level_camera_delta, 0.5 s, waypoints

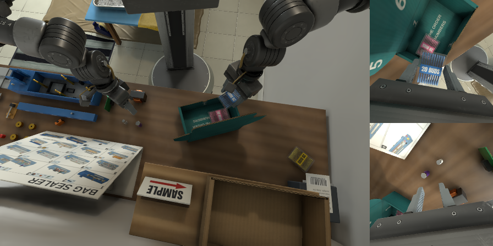R -225 584 213, 20 95 -24, -75 30 58, 36. L 145 555 242, -17 98 -14, -52 4 85, 59. Base. Camera 1456, -3 97 26, 100 3 0

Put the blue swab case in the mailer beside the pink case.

R500500500 L382525437501534507496 B500500500
